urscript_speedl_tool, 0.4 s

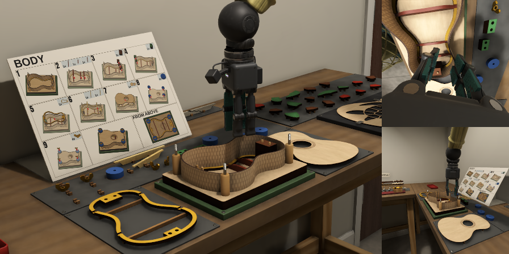R 92 445 1279, 0 100 0, -31 0 95, 37. Base. Camera 1437, -1 33 94, 100 4 0

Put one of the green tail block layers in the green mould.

speedl(in_tool([0.102, 0.073, 0.009, -0.01, -0.01, 1.17]), a=5)
rq_move(170)
set_base([0.000, 0.000, 0.000])
